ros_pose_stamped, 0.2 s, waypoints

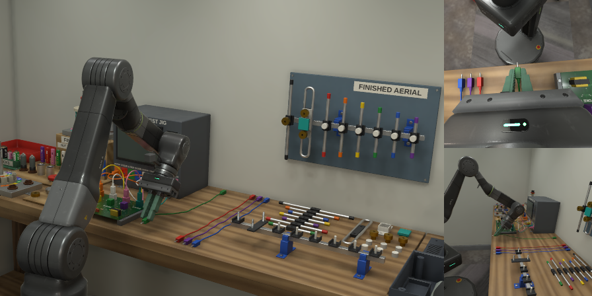R 312 312 54, -42 -44 -80, -72 70 -1, 12. Base. Camera 99 -1245 644, 26 94 -24, 97 -25 4
pose: {position: {x: 0.3119, y: 0.3125, z: 0.0535}, orientation: {x: 0.367, y: -0.874, z: 0.128, w: 0.293}}
gripper: {position: 0.0118}
base: {forward: 0.0000, left: 0.0000, turn_left: 0.000}

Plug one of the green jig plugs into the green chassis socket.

pose: {position: {x: 0.2948, y: 0.2978, z: 0.1025}, orientation: {x: 0.381, y: -0.904, z: 0.092, w: 0.171}}
gripper: {position: 0.0000}
base: {forward: 0.0000, left: -0.0001, turn_left: 0.000}
